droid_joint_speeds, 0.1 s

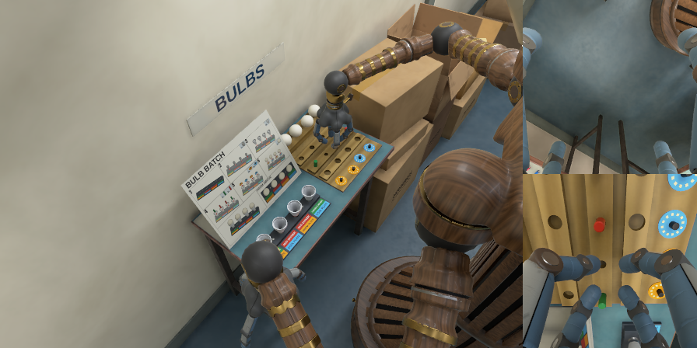R joints 45 75 -100 108 73 -85 -71, 625 -159 97, 0 1 -100, -72 69 1, 39, tips 0 -29 179, 29 0 179, 0 30 178, -29 0 179. L joints -66 -66 102 139 82 -116 111, 318 538 262, 0 0 -100, 0 -100 0, 195, tips 0 110 179, 110 0 179, 0 -110 179, -110 0 179. Torso joints 357. Base. Camera 52 723 1219, 48 -40 -78, -74 -66 -11

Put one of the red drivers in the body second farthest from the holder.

[0.38, 0.04, -0.04, -0.06, 0.03, 0.06, -0.44, 0.80, 0.000, 0.000, 0.000, 0.000, 0.000, 0.000, 0.000, 0.000, 0.000, 0.000, 0.000, 0.000, 0.00, 0.00, 0.00, 0.00, 0.00, 0.00, 0.00, 0.00, 0.000, 0.000, 0.000, 0.000, 0.000, 0.000, 0.000, 0.000, 0.000, 0.000, 0.000, 0.000, -0.002, 0.000, 0.000, 0.00]
